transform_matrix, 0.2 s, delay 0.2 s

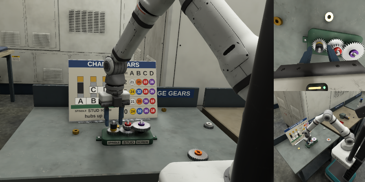R 511 303 935, -1 0 -100, 24 -97 0, 44. Base. Camera -316 355 1306, 95 -16 -28, -15 -99 6
matrix: 0.971 0.240 -0.008 0.511 0.240 -0.971 -0.004 0.303 -0.008 0.002 -1.000 0.935; gripper: 0.044
base: 0.000 0.000 0.000

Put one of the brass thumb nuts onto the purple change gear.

matrix: 0.820 0.572 -0.005 0.525 0.572 -0.820 -0.006 0.300 -0.008 0.002 -1.000 0.971
